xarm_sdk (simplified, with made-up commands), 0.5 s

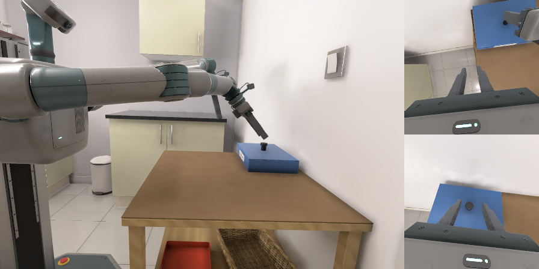R 830 195 126, 64 -1 -77, -3 -100 0, 64. L 658 379 182, 28 0 -96, 0 -100 0, 32. Base. Camera 553 -689 278, 2 98 -18, 100 -1 4
right.set_servo_cartesian([830.2, 194.7, 126.4, -179.7, -40.0, -1.7])
right.set_gripper_position(425)
left.set_servo_cartesian([657.8, 379.5, 181.8, 179.8, -16.0, -0.1])
left.set_gripper_position(214)
base.move(0.0, 0.0, 0.0)

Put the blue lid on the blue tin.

right.set_servo_cartesian([727.7, 155.5, 190.5, -179.7, -39.9, -1.7])
left.set_servo_cartesian([658.0, 378.8, 182.0, 179.8, -16.0, -0.1])
base.move(0.1, 0.0, 0.0)
